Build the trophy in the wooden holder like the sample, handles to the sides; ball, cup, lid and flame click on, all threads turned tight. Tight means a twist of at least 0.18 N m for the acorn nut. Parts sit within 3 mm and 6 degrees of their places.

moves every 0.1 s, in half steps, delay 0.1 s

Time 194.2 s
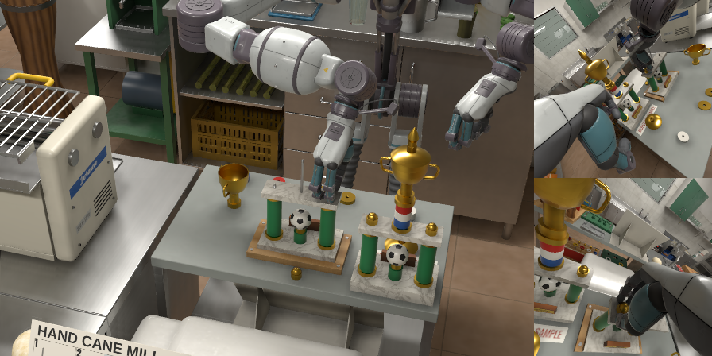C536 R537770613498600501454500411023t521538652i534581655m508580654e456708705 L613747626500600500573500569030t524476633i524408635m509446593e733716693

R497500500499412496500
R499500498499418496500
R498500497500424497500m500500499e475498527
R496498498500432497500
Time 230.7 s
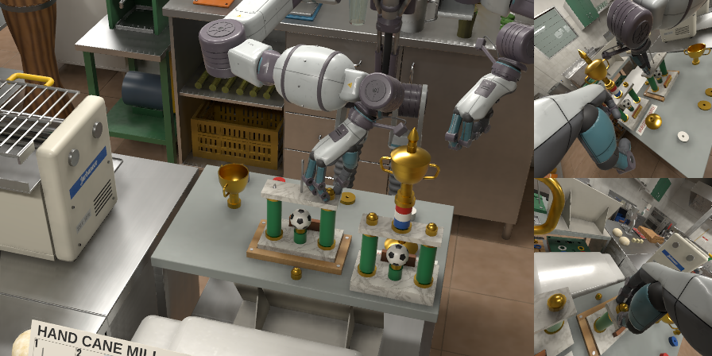C536 R537771612500600499406500466016t518542652i534577655m509578654e473721694 L613747626500600500573500569030t524476633i524408635m509446593e733716693

Rt499500500i500500501m501500500e500482497
Ri500501500m500501500
Rt500499500m500501500
Ri500500499
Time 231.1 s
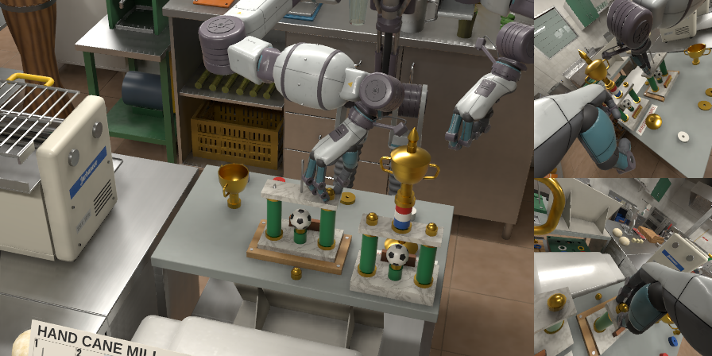C536 R537770612500600499406500466018t518540652i535578655m509580654e473719693 L613747626500600500573500569030t524476633i524408635m509446593e733715693

Rt500498500i499500500m500501500
Rt500498500i499501500m500502500
Ri499501499m500502499
Ri500501499
R500500500m500500499
Rm500498500e499488498
R500498500
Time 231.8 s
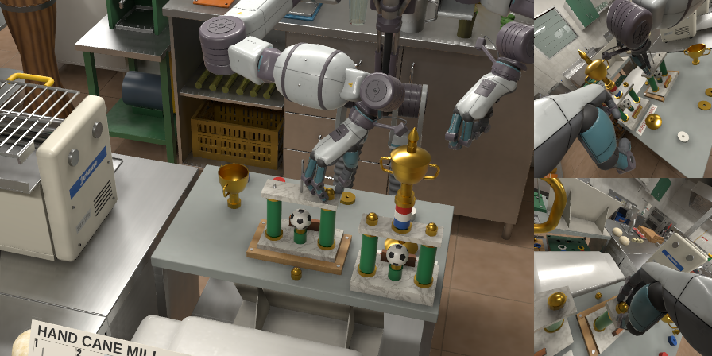C536 R538771613500600500406500466023t518538652i534581654m509582653e473719693 L613747626500600500573500569030t524476633i524408635m509446593e733715693

R500496500500494500500i500499500e493470500
R500498500500482500500e483454507
R498498501500456500500m500499500e463450521
R497500502500424500500
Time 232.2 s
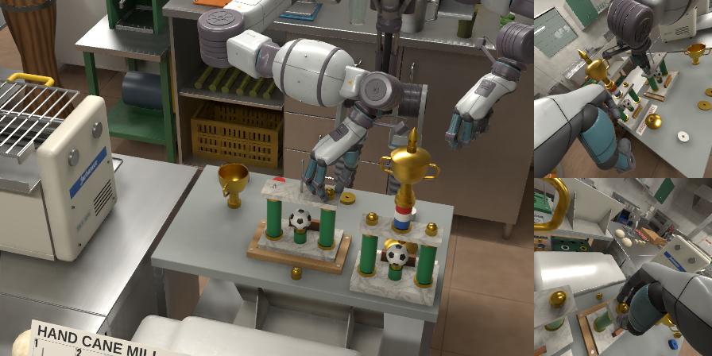C536 R538770612499600500408500460023t518538652i534581654m509581654e472713693 L613747626500600500573500569030t524476633i524408635m509446593e733715693

R497502502502402499500m500498500
R494500502500392497500
R496498501500390497500
R496498501500398497500
